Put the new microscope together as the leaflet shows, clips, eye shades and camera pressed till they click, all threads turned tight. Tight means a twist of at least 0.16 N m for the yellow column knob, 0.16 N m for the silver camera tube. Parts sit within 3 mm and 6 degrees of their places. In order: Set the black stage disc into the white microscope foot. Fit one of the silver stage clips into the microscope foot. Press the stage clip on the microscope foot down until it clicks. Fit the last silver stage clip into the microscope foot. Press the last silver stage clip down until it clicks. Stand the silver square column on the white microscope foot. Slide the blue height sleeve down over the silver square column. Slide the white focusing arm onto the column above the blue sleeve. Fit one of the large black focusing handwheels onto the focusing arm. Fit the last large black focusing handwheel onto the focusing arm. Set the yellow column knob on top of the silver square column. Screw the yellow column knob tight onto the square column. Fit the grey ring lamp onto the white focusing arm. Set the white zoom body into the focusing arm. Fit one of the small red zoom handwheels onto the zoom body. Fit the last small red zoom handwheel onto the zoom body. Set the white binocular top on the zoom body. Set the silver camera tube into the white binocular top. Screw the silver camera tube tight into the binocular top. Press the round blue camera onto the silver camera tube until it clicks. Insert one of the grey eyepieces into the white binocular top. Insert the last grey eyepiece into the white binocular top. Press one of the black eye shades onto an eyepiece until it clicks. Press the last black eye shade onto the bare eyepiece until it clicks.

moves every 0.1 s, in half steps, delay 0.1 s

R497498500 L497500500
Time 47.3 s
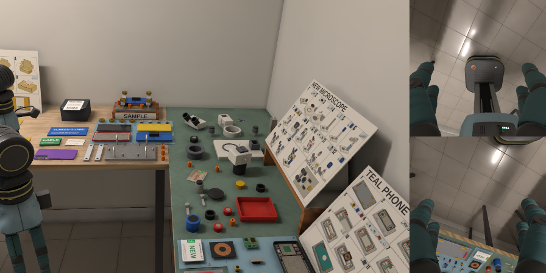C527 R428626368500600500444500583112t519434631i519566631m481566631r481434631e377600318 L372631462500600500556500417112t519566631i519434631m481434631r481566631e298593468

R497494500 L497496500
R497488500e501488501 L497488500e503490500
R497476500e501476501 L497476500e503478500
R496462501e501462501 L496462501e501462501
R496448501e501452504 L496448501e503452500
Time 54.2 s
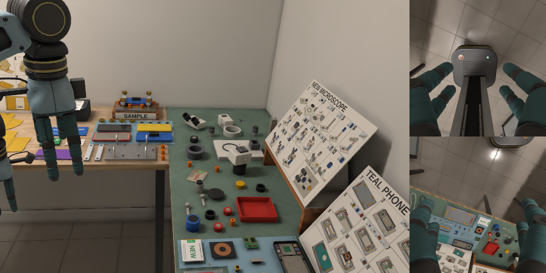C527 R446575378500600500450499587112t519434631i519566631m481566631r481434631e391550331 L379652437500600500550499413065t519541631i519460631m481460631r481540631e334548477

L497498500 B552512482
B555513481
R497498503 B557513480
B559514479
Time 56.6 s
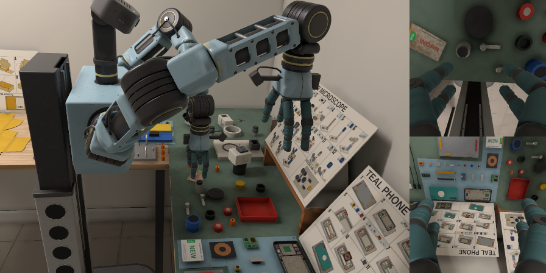C527 R551575413500600501483499598112t519434631i519566631m481566631r481434631e483550387 L508652491500600499517499401065t519541631i519460631m481460631r481540631e480548544

B527507491
B522506492
B517504494
B513503496
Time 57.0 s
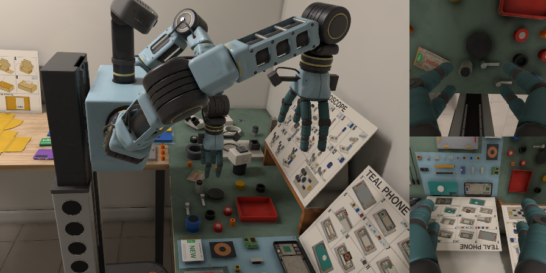C527 R559575414500600500485499599112t519434631i519566631m481566631r481434631e491550391 L518652493500600499514499401065t519541631i519460631m481460631r481540631e492548547

B508502497
hold
hold
hold
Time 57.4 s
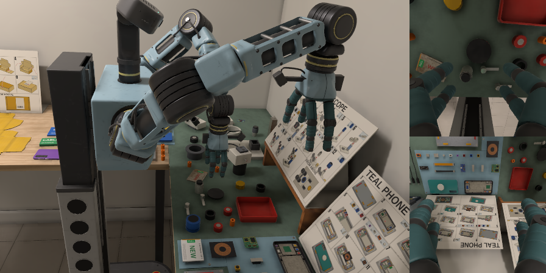C527 R561575414500600501486499599112t519434631i519566631m481566631r481434631e494550391 L521652493500600499514500401065t519541631i519460631m481460631r481540631e496548548

L507520504
L517540506500502500500
L520556506
L513558504
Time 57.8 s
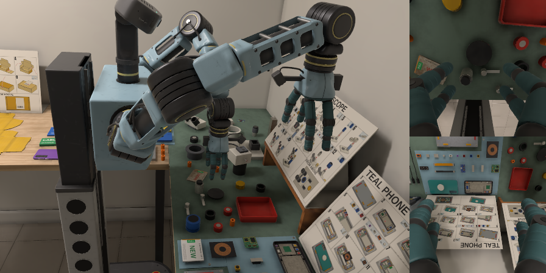C527 R561575414500600501486499599112t519434631i519566631m481566631r481434631e494550392 L522655494500600500513500401065t519541631i519460631m481460631r481540631e498550548

L504542501
hold
hold
hold
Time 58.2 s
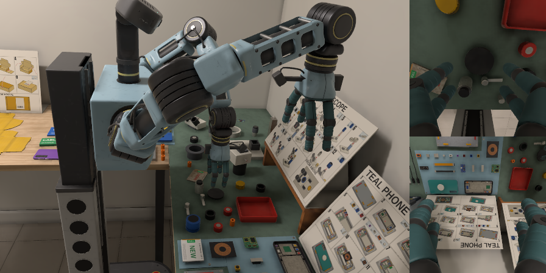C527 R561575414500600501486499599112t519434631i519566631m481566631r481434631e494550391 L524662494500600500513500401065t519541631i519460631m481460631r481540631e501553545

hold
L504522501501500499500
L508542500
L507558499
L504560499500500500500e531546486
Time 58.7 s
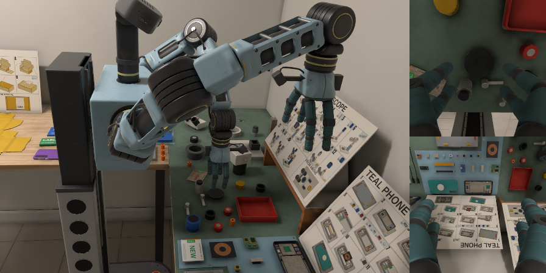C527 R561575414500600500486499599112t519434631i519566631m481566631r481434631e494550392 L524664494500600500513500401065t519541631i519460631m481460631r481540631e502555543

L500554500e528544495
L499544501e525540500
L499534501e518532502
L499524501e516526504
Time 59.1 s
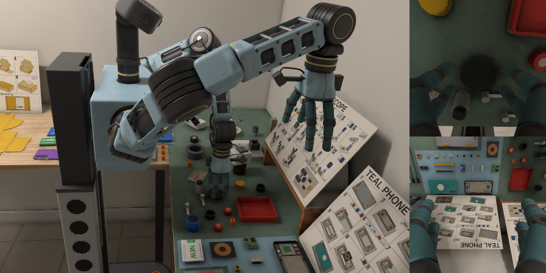C527 R561575414500600501486499599112t519434631i519566631m481566631r481434631e494550392 L525673493500600501513501401065t519541631i519460631m481460631r481540631e507562541

L499514501
hold
hold
hold
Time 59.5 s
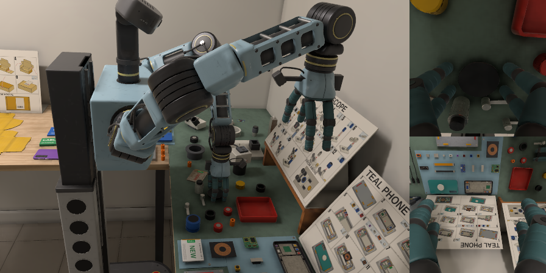C527 R561575414500600501486499599112t519434631i519566631m481566631r481434631e494550392 L525677493500600500513500401065t519541631i519460631m481460631r481540631e508565542

L497500500t500494500i500506500m500506500r500494500
L496500499t500488500i500512500m500512500r500488500e506508506
Lt500488500e507510507
Lt500499500i500502500m500502500r500498500
L496500501t500497500i500505499m500506499r500494499
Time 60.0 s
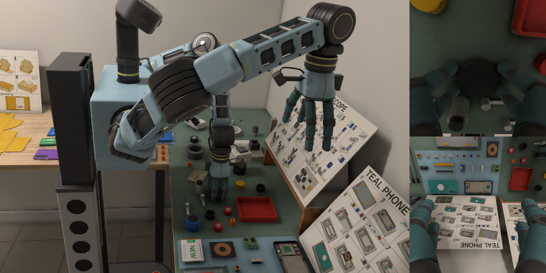C527 R561575414500600501486499599112t519434631i519566631m481566631r481434631e494550392 L525677493500600500513500401047t519531631i519468631m481468631r481532631e509565542

Lt500494498i500511497m500512497r500488497
Lt500489498i500517496m500517496r500483496
hold
L499486501i500514497
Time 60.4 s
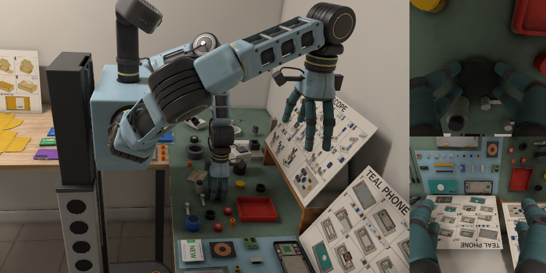C527 R561575414500600501486499599112t519434631i519566631m481566631r481434631e494550391 L525677493500600500513500401042t519529630i519471630m481470631r481530631e509566543

L499462504
L498442518500494500500
L495432547500484500500
L494430582500468500500
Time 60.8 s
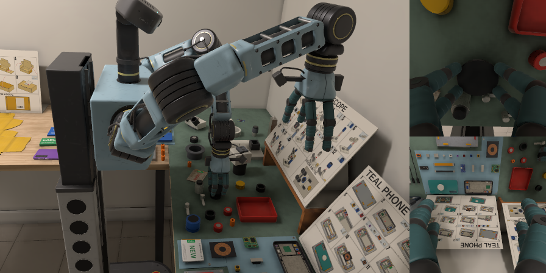C527 R561575414500600501486499599112t519434631i519566631m481566631r481434631e494550391 L525670495500600500516500401042t519529630i519471631m481471631r481530631e507561547

L492428617500452500500
L492426640500436500500
L489424651500424500500e418454636
L489424654500416503500e412484659
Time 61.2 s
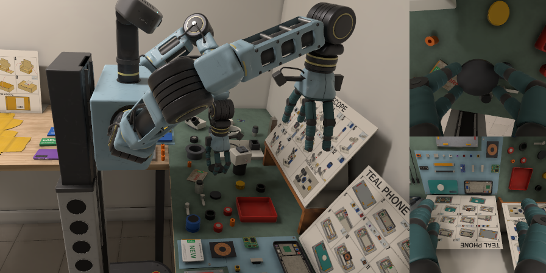C527 R561575414500600501486499599112t519434631i519566631m481566631r481434631e494550391 L524660512501600500540499408042t519529630i519471631m481471631r481530631e500553560

L487426655500410503500e407518676
L496436656500408503500e405554677
L507452658501406501500e407584665
L528482657503406503500e427608637
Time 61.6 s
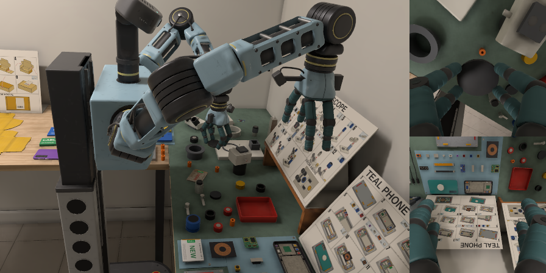C527 R561575414500600501486499599112t519434631i519566631m481566631r481434631e494550391 L523648536501600498578498438042t519529630i519471631m481471631r481530631e484553587

L551518652503408503500e454620604
L570550639503414503500e485618571
L582574624504420501500e511610543
L580584607504432501500e521596524
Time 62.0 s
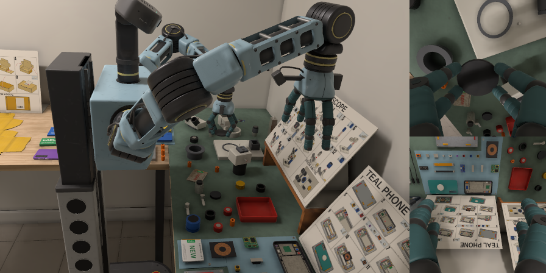C527 R561575415500600501486499599112t519434631i519566631m481566631r481434631e494550392 L531650559500600498598499482042t519529630i519471631m481471631r481530631e474571606

L569582587504446501500e525582512
L550574563504464499500e525566503
L529564538e523544497
L514550520503490497500
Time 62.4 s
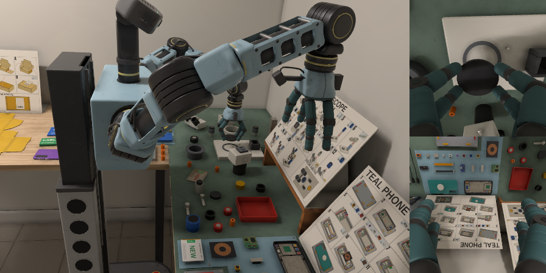C527 R561575415500600500486500599112t519434631i519566631m481566631r481434631e494550391 L542663573499600499600501510042t519529630i519471631m481471631r481530631e478585609

L504530507
L500514503
hold
hold
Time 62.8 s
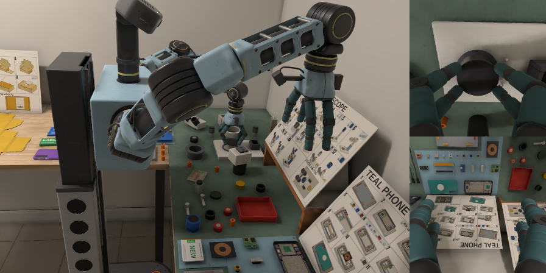C527 R561575415500600500486500599112t519434631i519566631m481566631r481434631e494550391 L543668574500600500599500513042t519529630i519471631m481471631r481530631e479588609

hold
L499500499
L499504499
L497508497
L496512499499502501500
